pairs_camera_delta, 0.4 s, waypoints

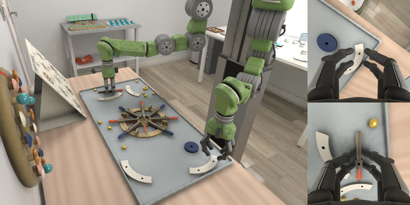R -250 -73 1238, -3 84 54, -26 -53 81, 16, tips 18 -15 147, 18 17 147, -18 17 147, -18 -19 147. L 226 181 796, -2 84 54, 87 29 -41, 25, tips 19 20 146, 18 -20 146, -18 -21 147, -18 20 147. Base. Camera 630, 3 -84 -54

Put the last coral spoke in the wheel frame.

R: position x=+0 y=+0 z=+0 rotation rx=+0.1 ry=+0.0 rz=+0.0 grip=-16 thumb thumb_x=+0 thumb_y=+8 thumb_z=+0 index index_x=+0 index_y=-6 index_z=+0 middle middle_x=+0 middle_y=-7 middle_z=+0 ring ring_x=+0 ring_y=+7 ring_z=+0 | L: position x=+0 y=+0 z=+0 grip=-1 thumb thumb_x=+0 thumb_y=+0 thumb_z=+0 index index_x=+0 index_y=+0 index_z=+0 middle middle_x=+0 middle_y=+0 middle_z=+0 ring ring_x=+0 ring_y=+0 ring_z=+0 | base forward=+0 left=+0 turn_left=+0.0
